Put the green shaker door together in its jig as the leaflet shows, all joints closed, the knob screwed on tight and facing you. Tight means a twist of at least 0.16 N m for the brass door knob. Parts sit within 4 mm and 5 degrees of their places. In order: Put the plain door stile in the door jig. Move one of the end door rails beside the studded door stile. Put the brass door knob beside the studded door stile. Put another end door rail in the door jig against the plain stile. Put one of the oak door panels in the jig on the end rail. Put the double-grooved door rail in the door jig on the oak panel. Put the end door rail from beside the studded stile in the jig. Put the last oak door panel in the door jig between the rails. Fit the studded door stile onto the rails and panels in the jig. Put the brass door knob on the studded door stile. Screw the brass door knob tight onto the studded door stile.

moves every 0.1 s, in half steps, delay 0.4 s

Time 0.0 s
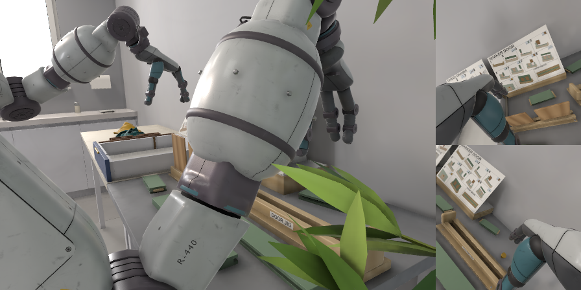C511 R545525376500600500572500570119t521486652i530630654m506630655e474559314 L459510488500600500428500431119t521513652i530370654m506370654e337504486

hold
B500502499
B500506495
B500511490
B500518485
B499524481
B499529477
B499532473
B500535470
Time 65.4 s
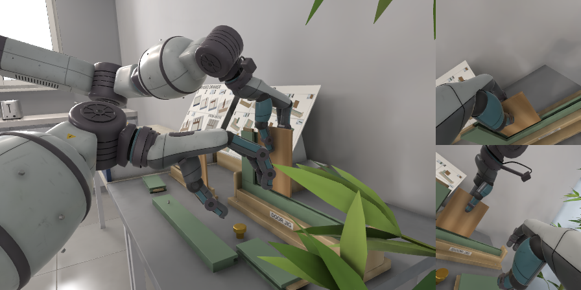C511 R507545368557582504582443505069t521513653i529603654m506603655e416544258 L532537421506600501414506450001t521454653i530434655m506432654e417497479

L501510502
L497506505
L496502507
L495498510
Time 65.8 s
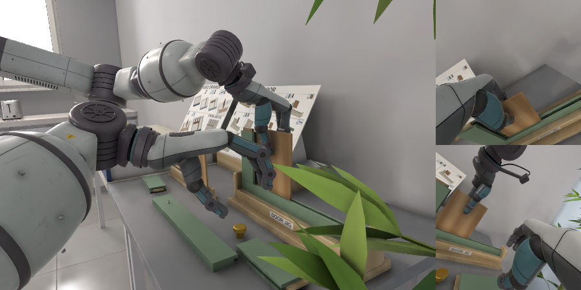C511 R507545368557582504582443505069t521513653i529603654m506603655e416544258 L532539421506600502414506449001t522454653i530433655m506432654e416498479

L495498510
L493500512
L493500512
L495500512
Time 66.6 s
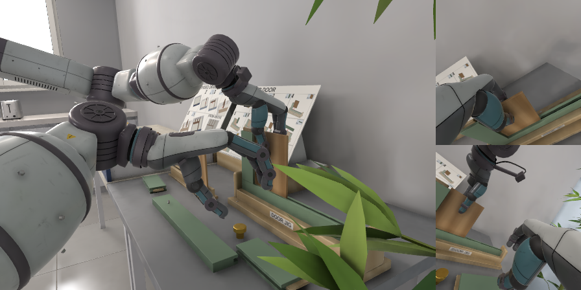C511 R507545368557582504582443505069t521513653i529603654m506603655e416544258 L530540424506600502414506449001t522454653i530433655m506432654e414499481

hold
L500500500
hold
hold
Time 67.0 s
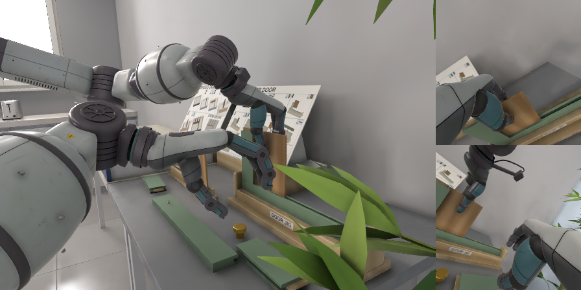C511 R507545368557582504582443505069t521513653i529603654m506603655e416544258 L530541425506600502414506449001t522454653i530433655m506432654e413499483

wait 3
Lt502492498i500506498m500502499
Lt500499500i500501500m500501500
Lt500501500i500499500m500499500
hold
Lt500500499i500499500m500499500
Lt500501500i500499500m500498500
Lt500505500i500494500m500495500
Lt500509500i500489499m500492500
Lm500492500
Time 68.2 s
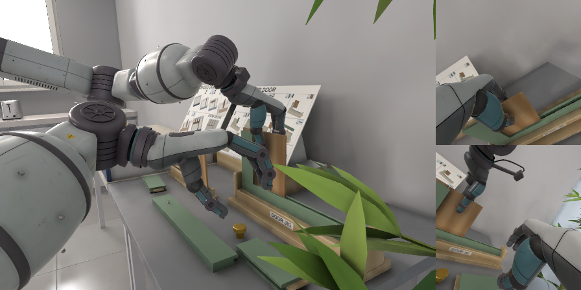C511 R507545368557582504582443505069t521513653i529603654m506603655e416544258 L530541425506600502414506449004t522456654i530432656m506431654e413499483

Lt500503500m500495500
hold
hold
R493502512499500502500 L500486500
R480506537497498505500 L498460499
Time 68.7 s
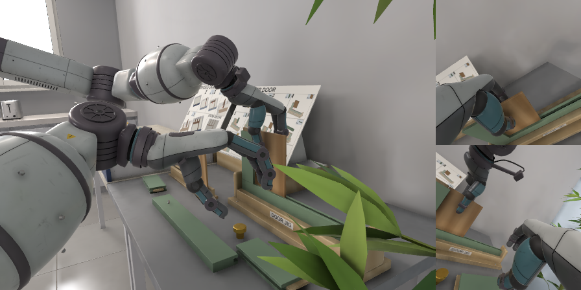C511 R507545368557582504582443505069t521513653i529603654m506603655e416544258 L530541425506600502414506449017t521462653i530424655m506424654e413499483

R464510569496494507500e514538563 L494432500
R449514596495492512500e520548590 L490418503
R438518616492492515500e521556615 L473422514501500498500t500502500i500498500m500498500
R435520625492492517500e519556630 L446434530503502495500t500506500i500494500m500494500
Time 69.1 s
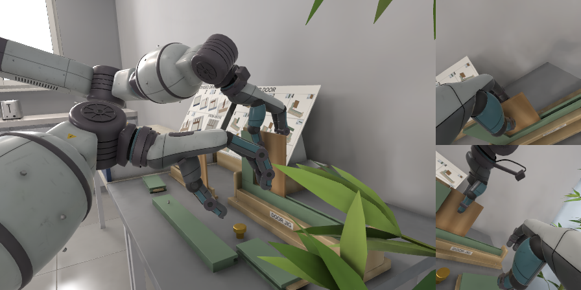C511 R506546370556583504582444505069t521513653i529603654m506603655e416545259 L530539425506600502414506449022t521463654i530420655m506421654e413499483

R431522628491492517500e515550635 L415454550505502494500t500509500i500492500m500492500
R429520629491492517500e511544636 L390464566504502493500
R430518631492490517500e508536640 L375466572506502492500
R430522631492490517500e501530637 L372472575506502492500e400496598
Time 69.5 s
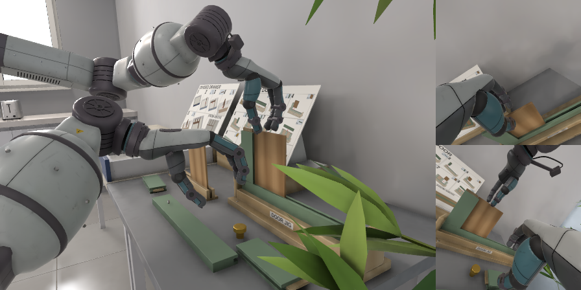C511 R496549389549587503586451512070t521513653i529603654m506603655e420554275 L526524426508600502414508449024t522464653i530419655m506419654e414492485

R431522628492490517500e496522637 L373474573507502494500e395492591
R433518628492492517500e492514636 L374470574507502494500e387488585
R433522626492492517500e487508633 L375474572507502494500e385488577
R431522628492490517500e482502630 L382476568507502494500e385486569
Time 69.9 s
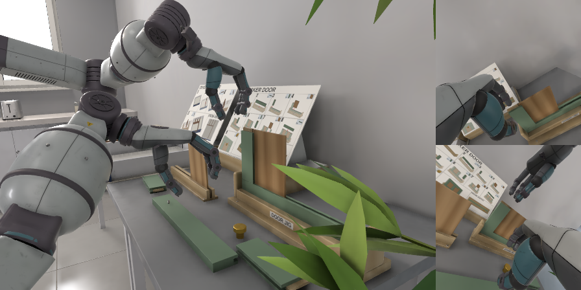C511 R481553415539592500590462520069t521513653i529603654m506603655e422563303 L505516439514599506414515451039t521472653i530412655m506412654e400492503

R431520628492490517500e479496627 L400478558505502496500e399484555
R433520628492490517500e476490626 L426482545503500497500e420484540
R433522628493492519500e471486623 L453492526502500499500
R436522629493490519500e486474617 L481498512
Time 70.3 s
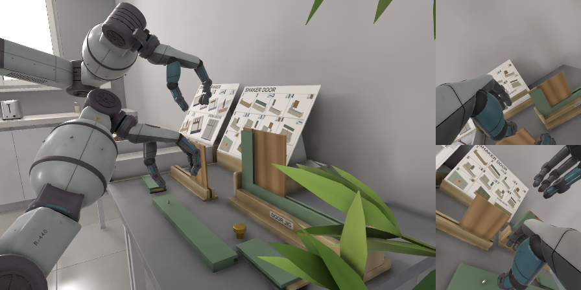C511 R467558441528596497593474527069t521513653i529603654m506603655e420567330 L480510453521597510415523454040t521472653i530412655m506412654e377490520

R435518625494490516500e528452602
R441518617494492514500e565432587
R451516598495494512500e569428573
R463512573497494511500e550442556
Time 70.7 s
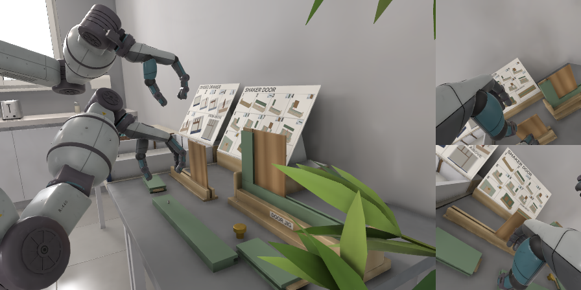C511 R455562463518598493593485533069t521513653i529603654m506603655e416565355 L467507461524596512415527455040t521472653i530412655m506412654e360487529

R476506545500496508500e526466532
R489502518e512486511
hold
hold
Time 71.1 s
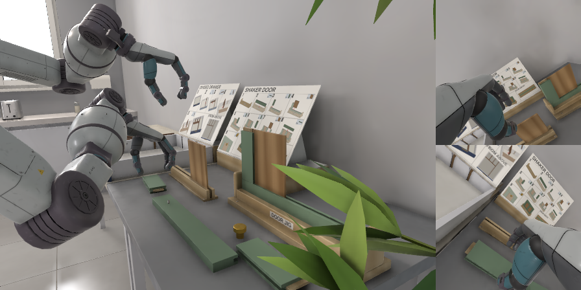C511 R441566489509599487592497539069t521513653i529603654m506603655e424553375 L467507461523597512415526455040t521472653i530412655m506412654e360487530

hold
hold
hold
hold
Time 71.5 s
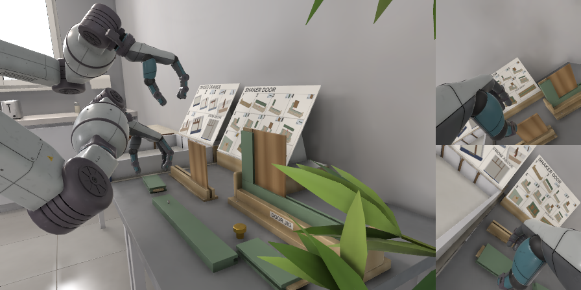C511 R438566493506599488592499540069t521513653i529603654m506603655e428548380 L467507461523597512415526455040t521472653i530412655m506412654e360487530

hold
R502516501e513494494
R502534501e526488490
R504542501e534484488 L500502500
R504540499501500502500e535482490
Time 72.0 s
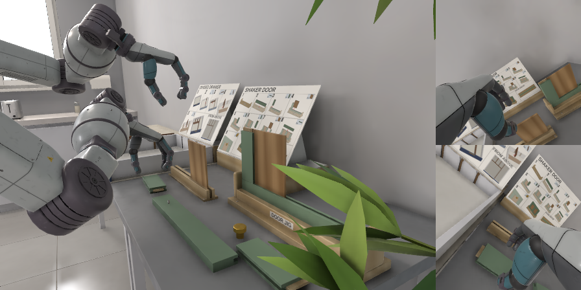C511 R439567493506599488591499540069t521513653i529603654m506603655e428549379 L467507461523597512415526455040t521472653i530412655m506412654e360487530

R502536499e535478492
R500532500e531478493
R500520500e518486497
hold
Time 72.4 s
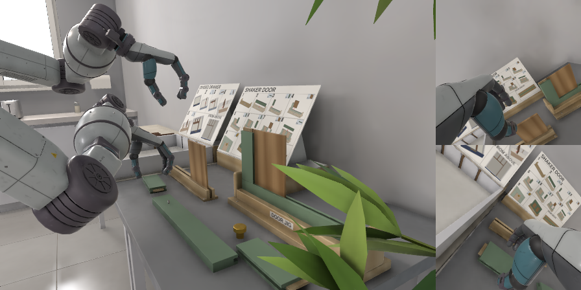C511 R439572493507599488591499540069t521513653i529603654m506603655e432547378 L467507461523597512415526455040t521472653i530412655m506412654e360487530

L500500500
hold
Rt501504500i500496500m500496499
Rt501505500i500495500m500495499
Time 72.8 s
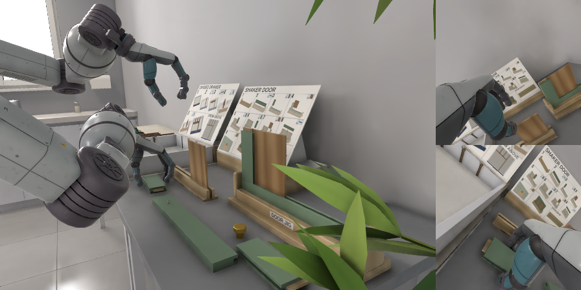C511 R439578493506599488592499540069t521513653i529603654m506603655e438543377 L467507461523597512415526455040t521472653i530412655m506412654e360487530

Rt500505500i500495500m500495500
Rt500504500i501495500m500495500
Rt500504500i501495500m500495500
Rt500504500i500495500m500495500
Rt500504500i500496500m500495500
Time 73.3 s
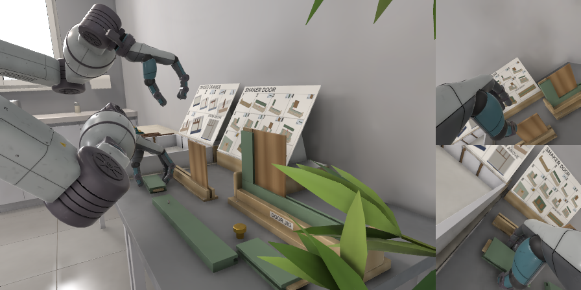C511 R439578493506599488591500540063t521516653i529600654m506600654e438543377 L467507461523597512415526455040t521472653i530412655m506412654e360487530

Rt500499500i499500500m500501500
Rt500506500i500498500m500499500
Rt501512498i500494499m500497499
Rt501516498i500491499m500495499
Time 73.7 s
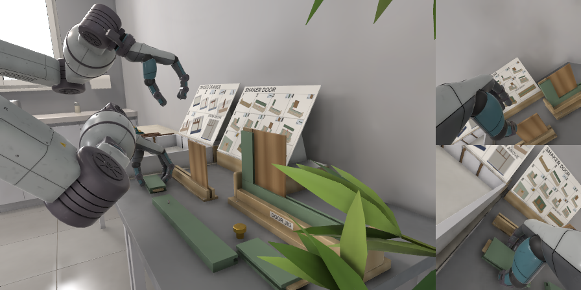C511 R439578493506599488591500540053t521520653i530594654m506594654e438543376 L467507461523597512415526455040t521472653i530412655m506412654e360487530

Rt501514498
Rt501515498i500489499m500493499
hold
Ri500489498
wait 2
R500474500 L486500525
R503446495502500499500 L472498552
